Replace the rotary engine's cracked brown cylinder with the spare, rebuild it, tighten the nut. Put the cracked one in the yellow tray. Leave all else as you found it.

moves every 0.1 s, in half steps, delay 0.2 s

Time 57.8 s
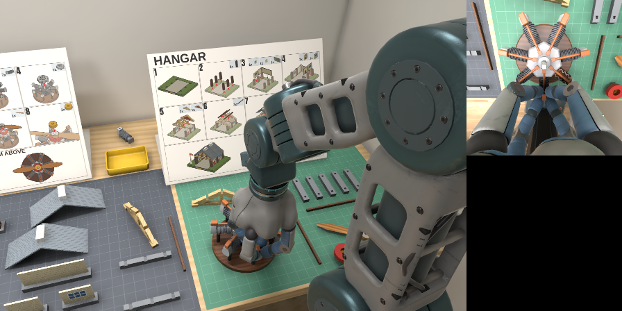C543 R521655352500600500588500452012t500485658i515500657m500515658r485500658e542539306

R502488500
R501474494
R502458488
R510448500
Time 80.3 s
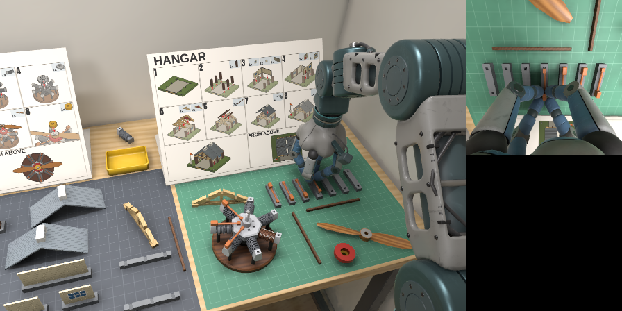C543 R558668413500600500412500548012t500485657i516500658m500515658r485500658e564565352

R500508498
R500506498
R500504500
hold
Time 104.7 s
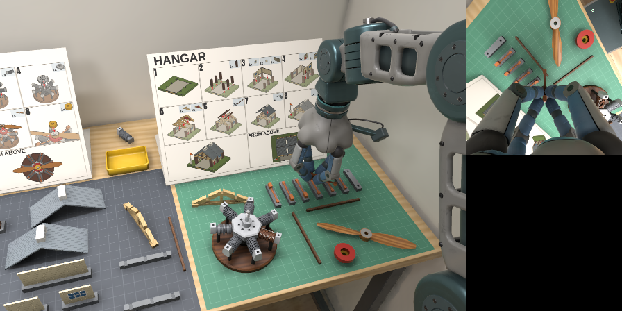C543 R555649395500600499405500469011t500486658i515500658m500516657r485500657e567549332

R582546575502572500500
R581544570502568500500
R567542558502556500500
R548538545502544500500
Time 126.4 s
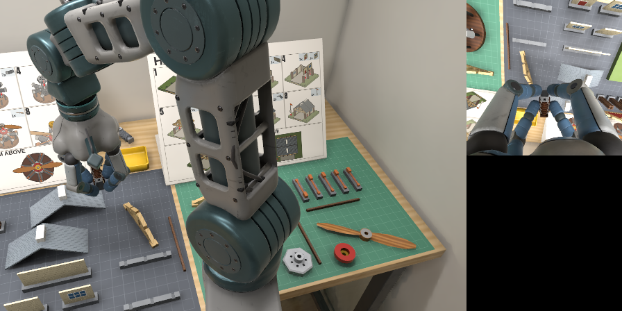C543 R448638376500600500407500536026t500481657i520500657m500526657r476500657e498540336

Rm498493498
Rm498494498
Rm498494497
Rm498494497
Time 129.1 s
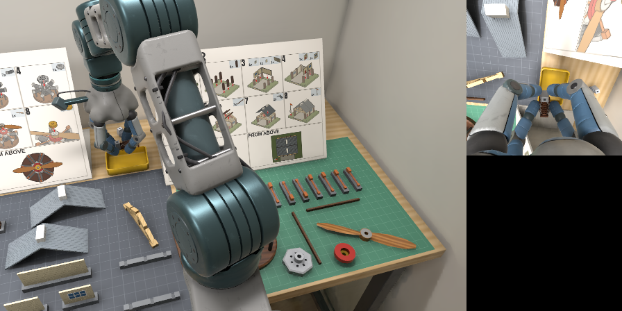C543 R444655420501600499541501591026t500481657i520500657m500526657r476500657e478556367

Ri495501499m499493498r507501498
R500500498502500500500i495501499m499493498r507501498
Ri495501498m499494498r507501497
Ri496501498m499494498r507501497
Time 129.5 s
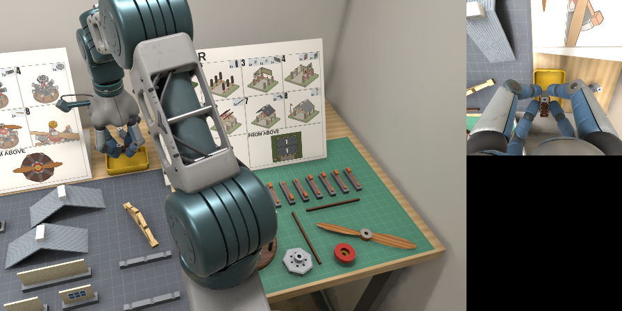C543 R444659422500600500548500588026t500481657i520500657m500526657r476500657e477559369

R500500502i496501498m499493497r507501497
R499508506i496501498m499494497r507501497
R498520511i495501498m499494497r507501497
R496530511i495501498m499494498r507501497
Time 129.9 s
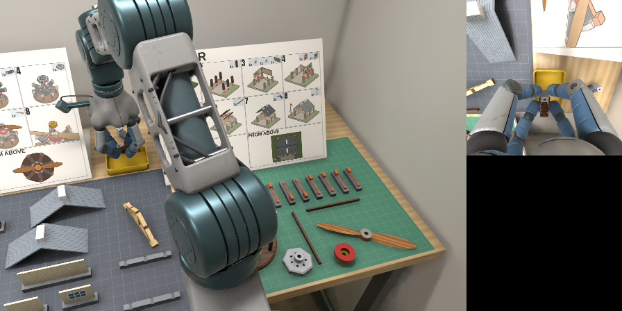C543 R444660422500600500548500588026t500481657i520500657m500525657r476500657e477558368

R495534509i495501498m499494498r507501497
R497532505i495501498m499494498r507501497
R500528502i495501498m499493497r507501497
R500520502i495501498m499493497r507501497
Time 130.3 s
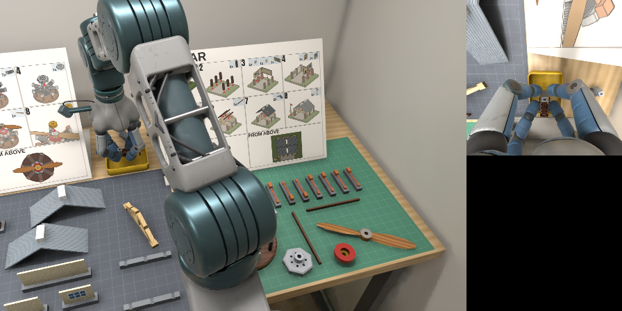C543 R443665424500600500548500588026t500481657i520500657m500526657r476500657e475562371

R500514500i495501498m499494498r507501497
R500508500i495501498m499494498r507501497
R500504500i495501498m499494498r507501497
Ri495501498m499494498r507501497
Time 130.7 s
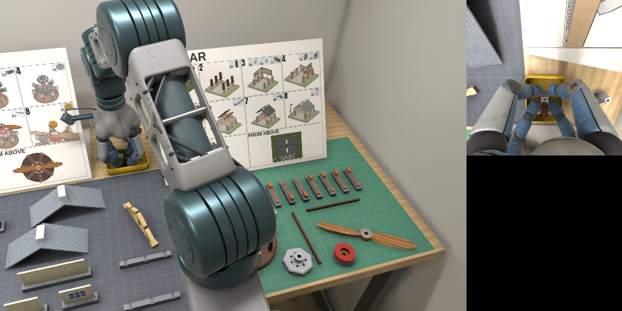C543 R443670424500600500548500588026t500481657i520500657m500525657r476500657e474564373

R500502500i495501498m499494498r507501497
Ri495501498m499494498r507501497
Rt500502500i495501498m499494498r507501498
Ri495501498m499494498r507501498
Rt500501500i498500499m499497499r503500499
R500500500t500500499i501500500m500501500r500500499
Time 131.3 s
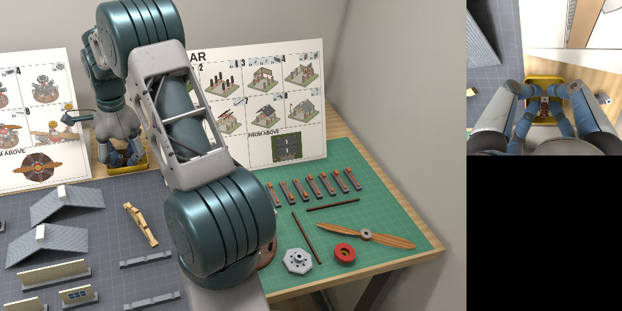C543 R443670424500600500548500588026t500481657i520500657m500525657r476500657e474565373

Rt500498499i503500500m500503500r498500500
Rt500495500i504500500m500504500r496500500
R500496500t500495500i504500500m500504500r496500500
R500490500i503500500m500504500
R500484500r496500500
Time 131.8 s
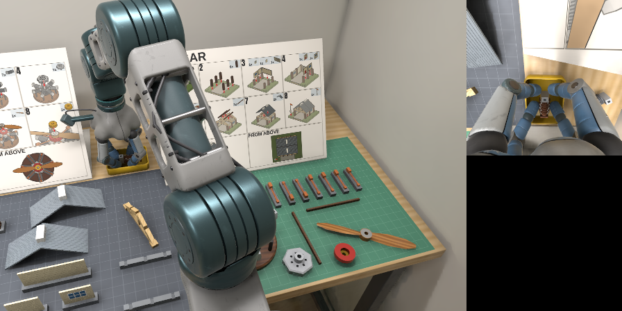C543 R443670424500600500548500588031t500478657i523500657m500528657r474500657e474565373

R502478500t500498500i503500500m500501500r499500500
R502474498t500497500m500497500r502500500
R504472497500496500500t500496501i504500500m500498500r501500500
R508476497500484500500m500499500
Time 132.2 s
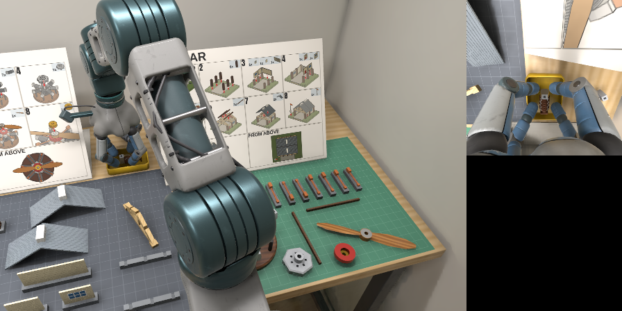C543 R443667424500600500548500588038t500475657i526500657m500531657r470500657e475563372

R510480496498466500500t500498500m500501500r499500500
R510486498498442500500t500499500
R506492501500420500500t500499500
R503496506502408500500
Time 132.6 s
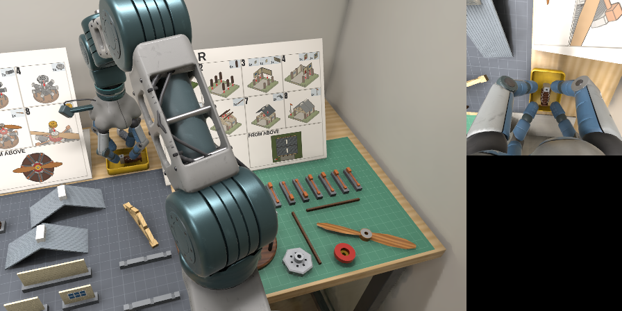C543 R444662423500600500537500593040t500471657i530500657m500530657r471500657e477560370

R500498512502404498500e509512507
R497500519502402498500
R496502523501404496500
R493502532503408495500
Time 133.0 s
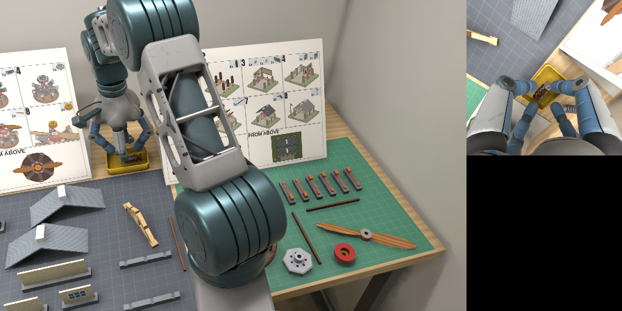C543 R445661425500600501474499596041t500470657i530500657m500530657r470500657e479561371

R491504540503412495500
R490506548501422496500
R488508551501432496500
R488508549503442495500
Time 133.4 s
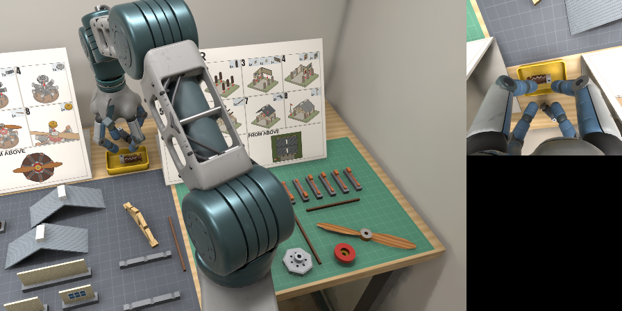C543 R444661431502600503418500558041t500470657i530500657m500530657r470500657e478566374

R492508546504452497500
R493506540502462498500
R495506531502474498500
R495504521502484498500
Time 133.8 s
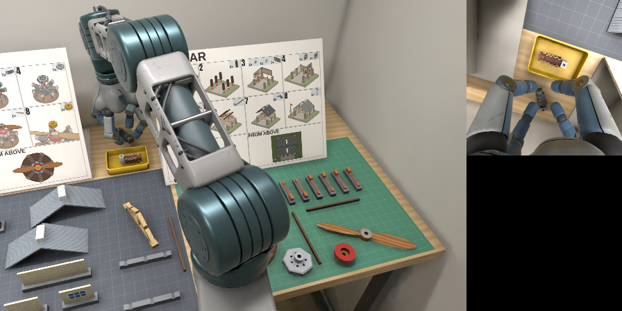C543 R442663442503600505402502517041t500470657i530500657m500530657r470500657e474575379

R498502512502490500500
R499500506
R501500504
hold
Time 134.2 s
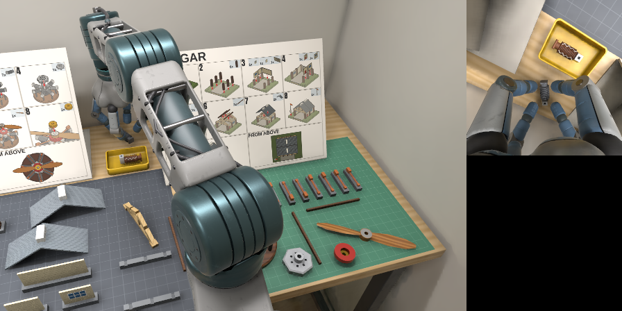C543 R441664447503600506400503502041t500470657i530500657m500530657r470500657e472581382

hold
hold
R500508500
R500518500
R500526500
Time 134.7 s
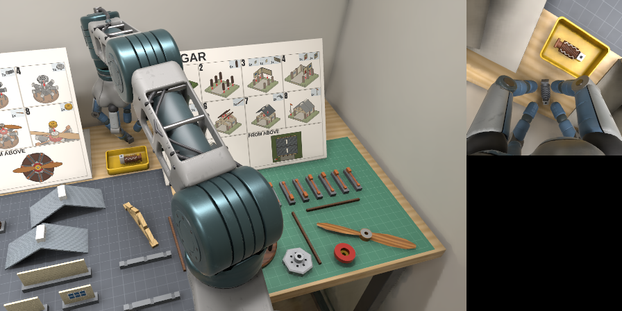C543 R441664447503600506400503502041t500470657i530500657m500530657r470500657e472581382

R500526498
R498520500
R500516500t500505500i495500500m500496500r504500500
R500512500
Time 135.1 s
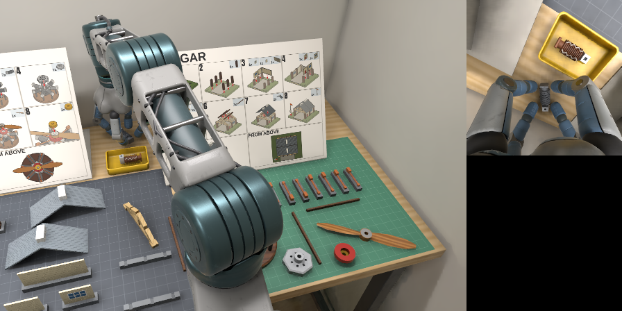C543 R441669447503600506400503502041t500470657i530500657m500530657r470500657e472583382

R500508500t500505500i495500500m500496500r504500500
Rt500505500i495500500m500496500r504500500
Rt500505500i495500500m500501500r499500500
Rt500502500i495500500m500501500
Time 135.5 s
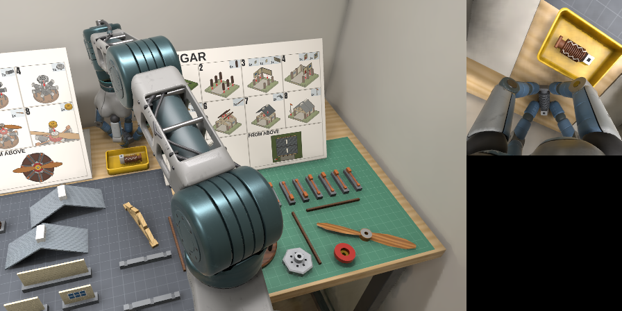C543 R441671447503600506400503502033t500475657i525500657m500527657r474500657e472585383

Rt500502498i496500498m500495498r504500498
Rt500504498i494500497m500492498r508500498
Rm500493498r507500498
hold
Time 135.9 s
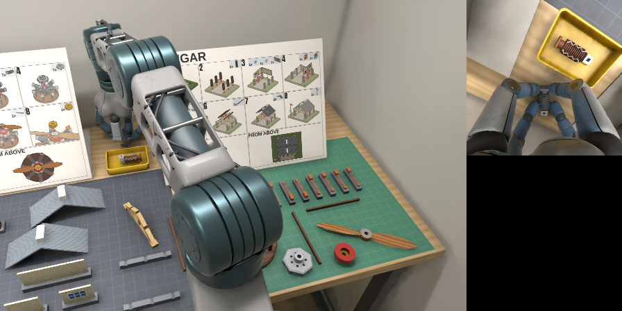C543 R441671447503600506400503502030t500478657i523500658m500526657r474500657e472585383

hold
R500498500
R500496498500504500500
R499494496500518500500
R497496492500532500500
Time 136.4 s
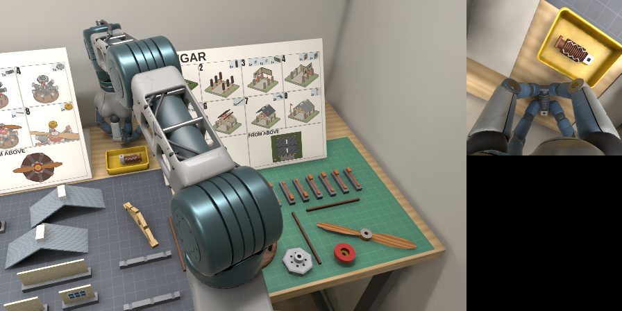C543 R441671447503600506400503502029t500478657i522500657m500525657r475500657e472584383

R496498490500544500500
R496500489500550500500
R496502490500546500500
R497504492500538498500
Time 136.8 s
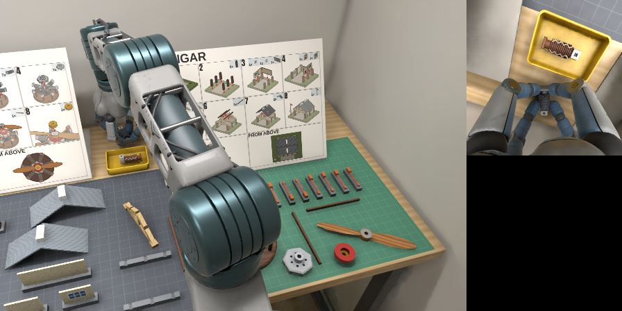C543 R440670446504600505403503523029t500478657i522500657m500525657r475500657e471583382

R497504494500524498500
R497504496500510500500
hold
hold
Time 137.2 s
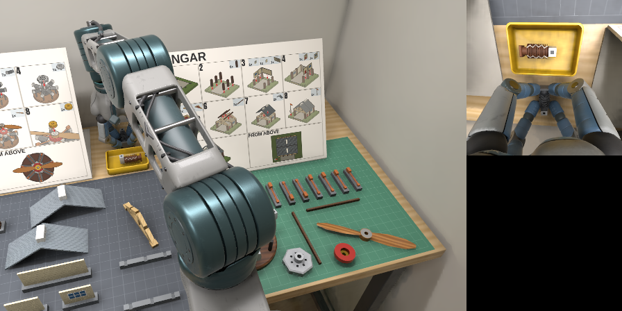C543 R439671444506600504413504549029t500478657i522500657m500525657r475500657e468584382

hold
Rt500502499i497499499m501497499r503499499
Rt500500501i501500500m500501500r501500500
Rt500498500i502500500m500502500r498500500
Rt500496500i504500500m500504500r496500500
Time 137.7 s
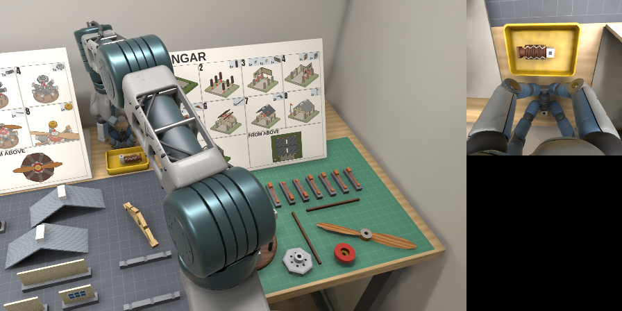C543 R439671444506600504413503550029t500478657i522500657m500525657r475500657e469584382

Rt500492499i507500500m500506500r493500500
Rt500493500i508500500m500506500
Rt500496500i508500500m500501500r499500500
Ri506500500r501500500
